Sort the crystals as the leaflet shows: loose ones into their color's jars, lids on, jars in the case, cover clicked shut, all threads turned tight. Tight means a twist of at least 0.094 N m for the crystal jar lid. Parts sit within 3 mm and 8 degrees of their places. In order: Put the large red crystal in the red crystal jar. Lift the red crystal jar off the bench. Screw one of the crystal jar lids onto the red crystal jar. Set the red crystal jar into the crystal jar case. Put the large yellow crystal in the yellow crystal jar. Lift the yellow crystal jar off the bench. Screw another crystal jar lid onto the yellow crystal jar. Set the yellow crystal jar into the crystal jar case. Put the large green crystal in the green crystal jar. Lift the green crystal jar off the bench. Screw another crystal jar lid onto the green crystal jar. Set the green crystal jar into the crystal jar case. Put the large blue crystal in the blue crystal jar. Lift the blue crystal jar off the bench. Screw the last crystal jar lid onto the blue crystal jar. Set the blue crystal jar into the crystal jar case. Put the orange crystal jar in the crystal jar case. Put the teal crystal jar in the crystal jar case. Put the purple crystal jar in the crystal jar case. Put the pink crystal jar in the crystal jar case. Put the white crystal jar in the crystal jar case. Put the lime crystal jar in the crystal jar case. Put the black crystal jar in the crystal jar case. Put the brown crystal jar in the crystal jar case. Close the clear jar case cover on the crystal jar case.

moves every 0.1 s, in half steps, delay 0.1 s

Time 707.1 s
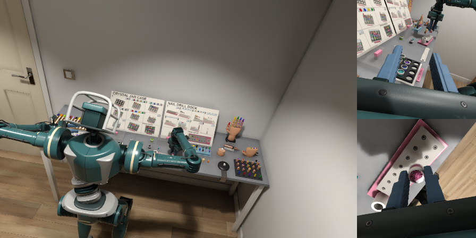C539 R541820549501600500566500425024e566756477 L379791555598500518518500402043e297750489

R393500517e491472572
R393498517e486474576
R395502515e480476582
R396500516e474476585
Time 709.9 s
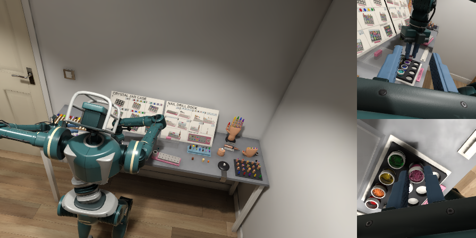C539 R441831563499600499566500425024e511750550 L379791555598500518518500402043e297750489

R500514500
R500508500
hold
hold
R500502500500500500511
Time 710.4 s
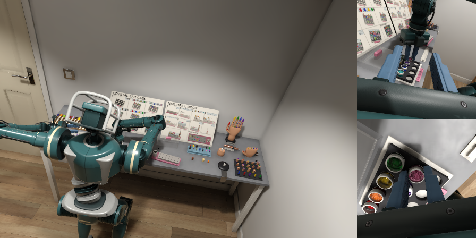C539 R441833563499600500566500425024e511752550 L379791555598500518518500402043e297750489

hold
hold
hold
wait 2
R500484500
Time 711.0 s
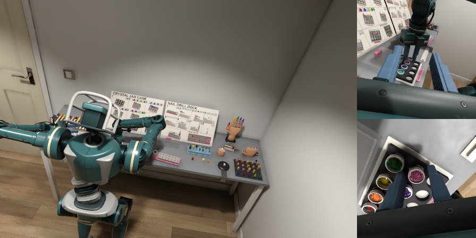C539 R441834563499600500566500425035e511752550 L379791555598500518518500402043e297750489

R504470505
R521468523
R540476541e528484489
R556488558e534488486
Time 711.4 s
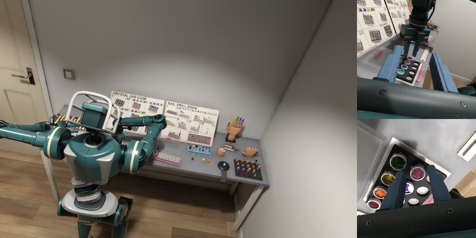C539 R443829565499600500566500425035e513749549 L379791555598500518518500402043e297750489

R565498566
R567506567
R562508564
R546512547
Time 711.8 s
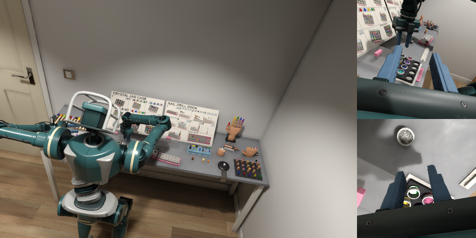C539 R456828579499600499566500425035e520749546 L379791555598500518518500402043e297750489

R527512528
R513508513
hold
hold
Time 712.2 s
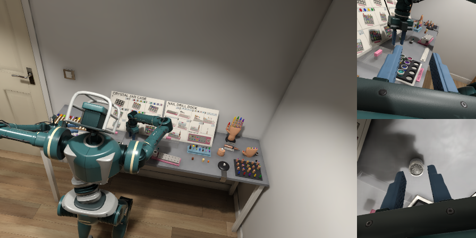C539 R463830586499600499566500425035e522751545 L379791555598500518518500402043e297750489

hold
R500510500
R500520500
R500522500
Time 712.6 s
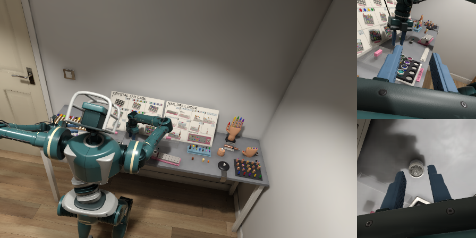C539 R463832586499600500566500425035e522751546 L379791555598500518518500402043e297750489

R500518500
R500512500
R500504500
hold
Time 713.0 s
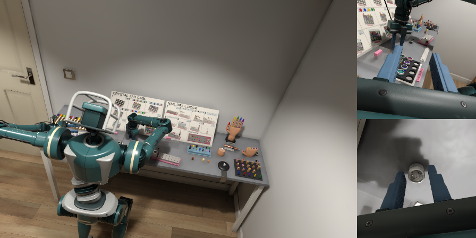C539 R463835586499600500566500425035e521753546 L379791555598500518518500402043e297750489

hold
R500500500500500500465
hold
hold
hold
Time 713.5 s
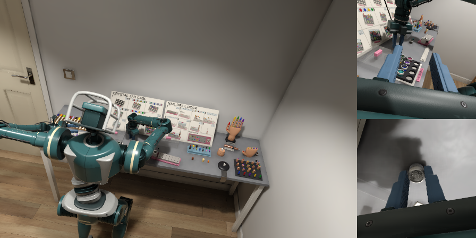C539 R463835586499600500566500425024e521753546 L379791555598500518518500402043e297750489

hold
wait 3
R500482500
R497462498
R483454490
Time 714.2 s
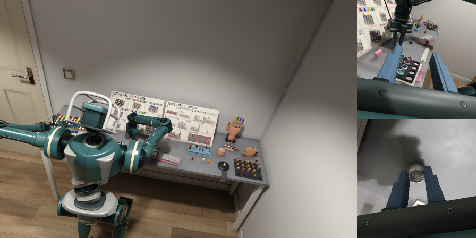C539 R463832586499600500566500425024e522753546 L379791555598500518518500402043e297750489

R463458477500498500500
R435472460500496500500
R416490450500496500500
R407500445500496500500e440490522
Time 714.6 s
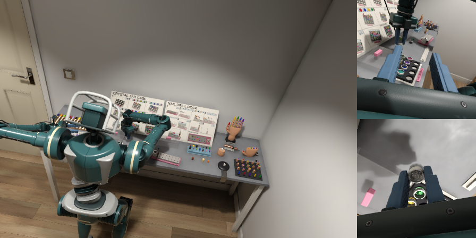C539 R453825580499600500567500426024e519748547 L379791555598500518518500402043e297750489

R405502444500496500500
R405500444500496500500
R407500445499496502500
R408502443499496502500
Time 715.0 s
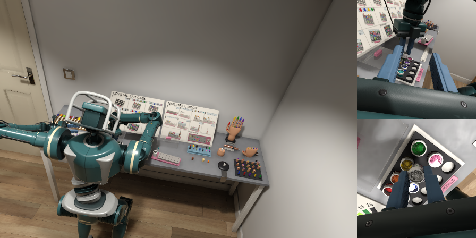C539 R432825568500600500569500428024e504747551 L379791555598500518518500402043e297750489

R411506445500496500500
R431510460500496500500
R458512477
R483508490
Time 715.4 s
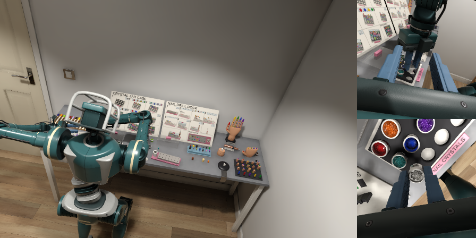C539 R416826557500600499572500430024e488749553 L379791555598500518518500402043e297750489

R495502497
hold
hold
R502504501
R502510501
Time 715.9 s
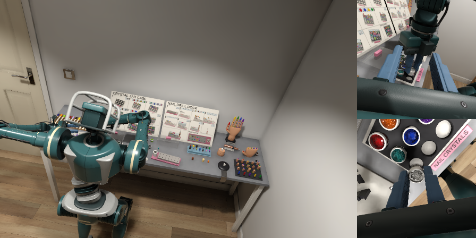C539 R414827556500600499572500430024e486749553 L379791555598500518518500402043e297750489

R502514501
R502516501
R500518500
R500520500
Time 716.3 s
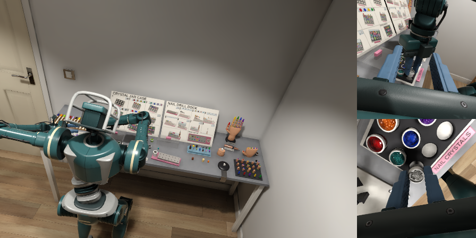C539 R415830557500600499571500430024e486751553 L379791555598500518518500402043e297750489

R500518500
R500514500
hold
hold
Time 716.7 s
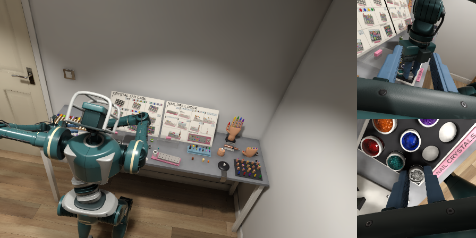C539 R415833557500600499572500430024e486753553 L379791555598500518518500402043e297750489

R500502500500500500511
hold
hold
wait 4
R500500500
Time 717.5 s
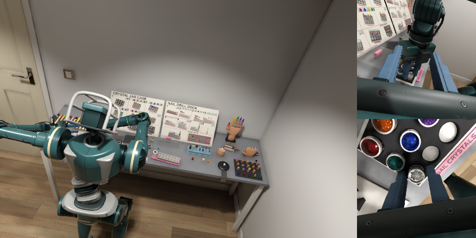C539 R415834556500600500572500430035e486753553 L379791555598500518518500402043e297750489

hold
hold
R502484501
R508468502
R532466513
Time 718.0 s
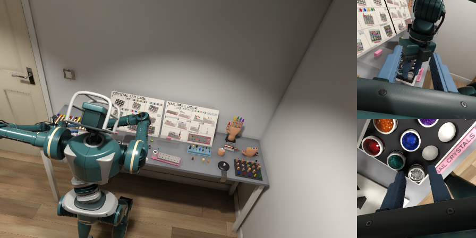C539 R415831557500600500571500430035e486753553 L379791555598500518518500402043e297750489

R561476526500502500500
R584488535
R595498537500502500500e583486488
R598500539500502500500
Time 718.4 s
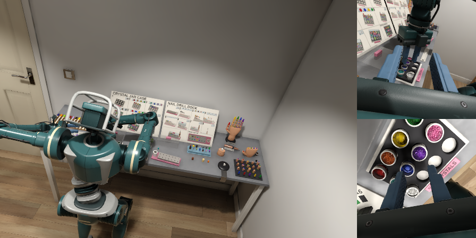C539 R429827563499600500571500429035e498749553 L379791555598500518518500402043e297750489

R598500539498502499500
R600504540498504499500
R598504539
R598502539500502500500
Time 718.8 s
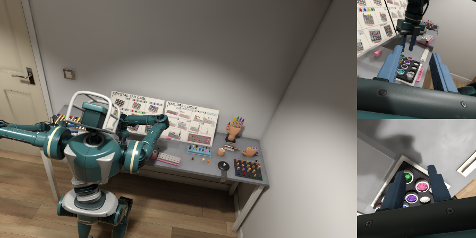C539 R451827572499600499569500428035e516748548 L379791555598500518518500402043e297750489

R598500539
R598502539501502498500
R598502539501504498500
R598502539e542498470
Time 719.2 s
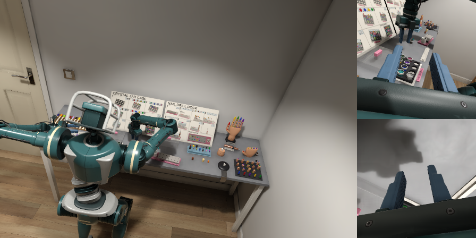C539 R472828580499600500568500427035e530748541 L379791555598500518518500402043e297750489

R598502539500502500500
R597502541500504500500
R588504536
R568508528
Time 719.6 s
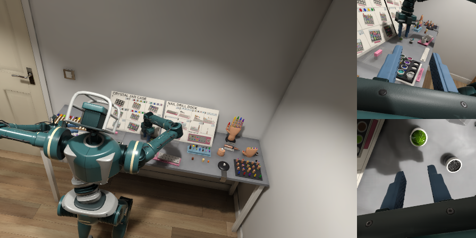C539 R493828589499600500566500425035e538749535 L379791555598500518518500402043e297750489

R543512517
R520508510501502498500
R505502503
hold
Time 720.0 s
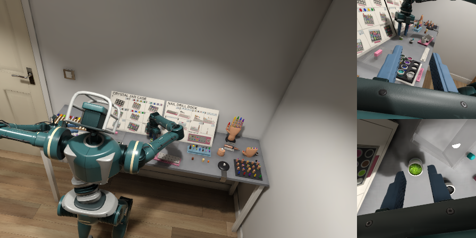C539 R502830592499600500566500425035e541751533 L379791555598500518518500402043e297750489

hold
R501510503
R500520504
R501522503
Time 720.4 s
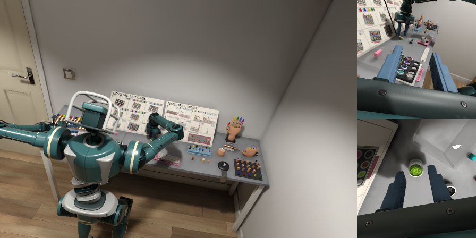C539 R501832593500600500566500425035e541752533 L379791555598500518518500402043e297750489

R502518501
R500510500
hold
hold
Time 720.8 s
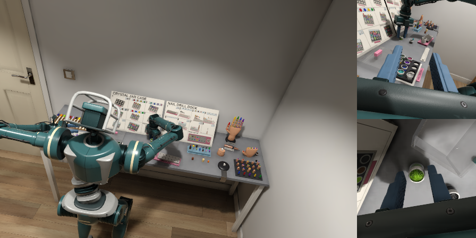C539 R501835593500600500566500425035e540753534 L379791555598500518518500402043e297750489

hold
R500500500500500500465
hold
hold
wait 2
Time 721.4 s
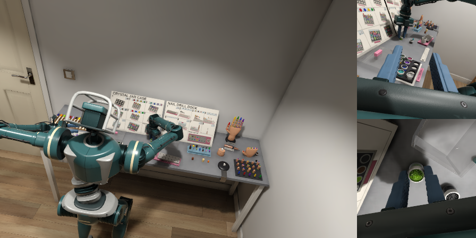C539 R501835593500600500566500425024e540753534 L379791555598500518518500402043e297750489

hold
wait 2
R500484500
R498466499
R485456493
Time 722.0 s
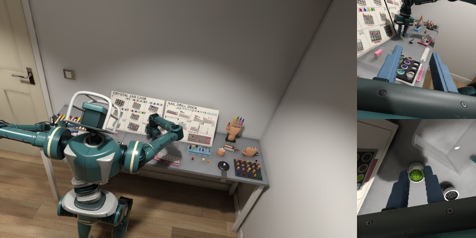C539 R501832593500600500566500425023e540753533 L379791555598500518518500402043e297750489

R467456485
R441470473e488476509
R419486464e478478517
R409496458
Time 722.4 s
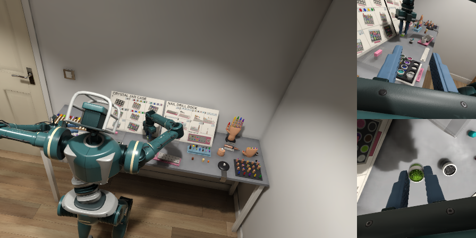C539 R492825589500600500566500425023e540748533 L379791555598500518518500402043e297750489

R405500456
R407502457
R405502456
R407500457
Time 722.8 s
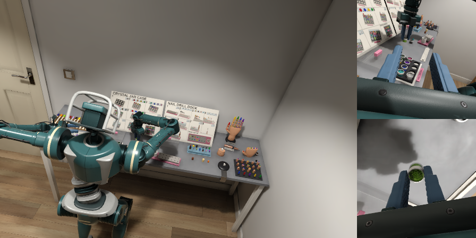C539 R469825578500600500566500425023e530746540 L379791555598500518518500402043e297750489

R407500457
R407502457e439494530
R405502456e432496531
R405500456e429496527
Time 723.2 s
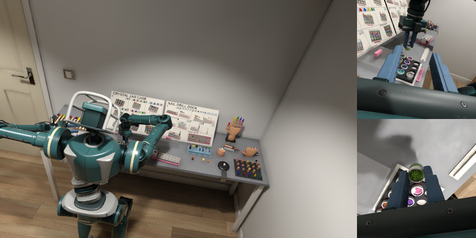C539 R451825569500600500566500425023e520746546 L379791555598500518518500402043e297750489

R407500457
R409502458
R414504461
R436508470
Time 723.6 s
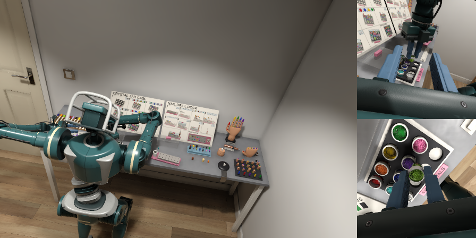C539 R431825559500600500566500425023e504746551 L379791555598500518518500402043e297750489

R462510481
R484508492
R494504499
hold
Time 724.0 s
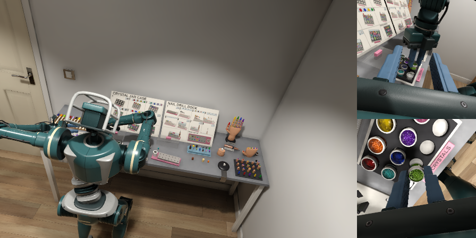C539 R423827556500600500566500425023e495747553 L379791555598500518518500402043e297750489

hold
R501504498
R500508500
R500514500
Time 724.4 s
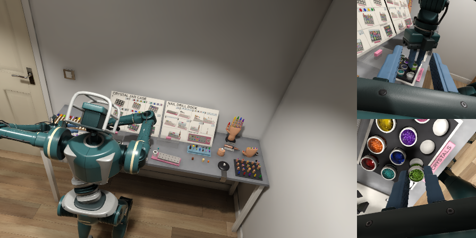C539 R423827556500600500566500425023e494748553 L379791555598500518518500402043e297750489

R500516500500498500500
R500518500
R500518500
R500518500
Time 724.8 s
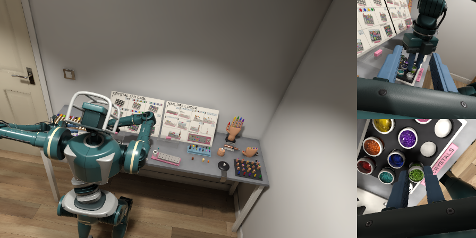C539 R423831556500600500566500425023e494750553 L379791555598500518518500402043e297750489

R500514500
R500508500
hold
hold
R500502500500500500511
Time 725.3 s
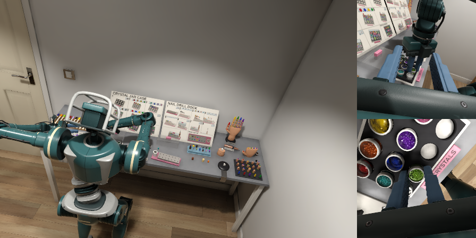C539 R423833556500600500566500425023e493751553 L379791555598500518518500402043e297750489

hold
hold
hold
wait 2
R502484501
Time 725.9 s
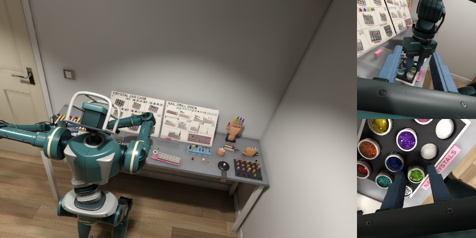C539 R423833556500600500566500425034e493751553 L379791555598500518518500402043e297750489

R508470502
R532468508
R562476514
R583486521
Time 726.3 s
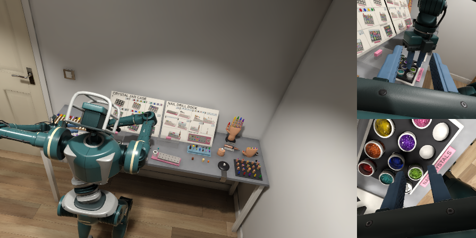C539 R426829556500600500566500425034e497748553 L379791555598500518518500402043e297750489

R594498523e586490478
R599502523e585492473
R599502523e581492468
R599502523e580494462
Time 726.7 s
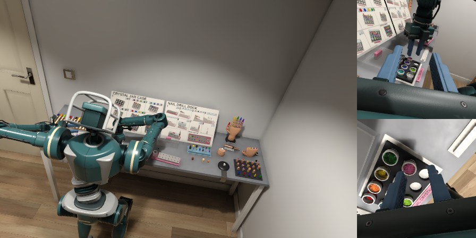C539 R446827561499600500566500425034e515746548 L379791555598500518518500402043e297750489

R599502523
R599502523
R597502525
R600502524
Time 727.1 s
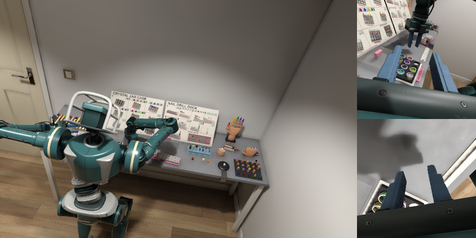C539 R467827567499600500566500425034e532746539 L379791555598500518518500402043e297750489

R599504523
R596504524e546504456
R590504522500502500500e536498461
R566508515e524502473
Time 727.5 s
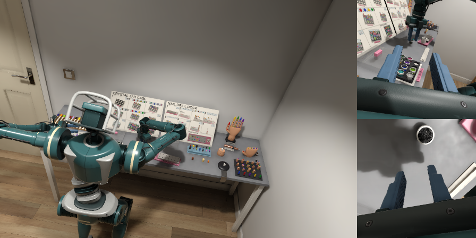C539 R489828572499600500566500425034e545747528 L379791555598500518518500402043e297750489

R541512509
R520508505
hold
hold
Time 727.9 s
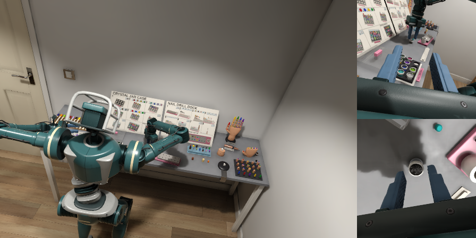C539 R499830575499600500566501425034e548748524 L379791555598500518518500402043e297750489

hold
R499510502
R499520502
R500522500
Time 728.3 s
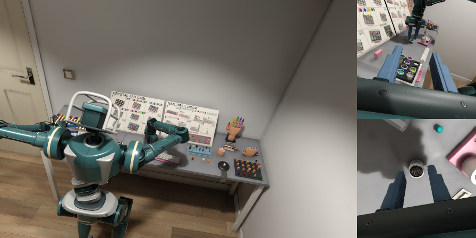C539 R499831575499600500566501425034e548748524 L379791555598500518518500402043e297750489

R500518500
R500510500
R500504500
hold
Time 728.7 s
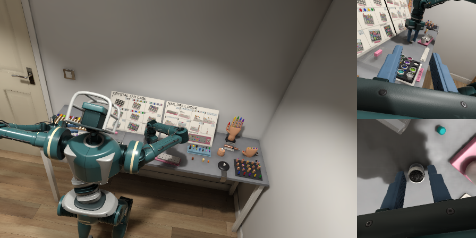C539 R499835575499600500566500425034e548750525 L379791555598500518518500402043e297750489

hold
R500500500500500500465
hold
hold
hold
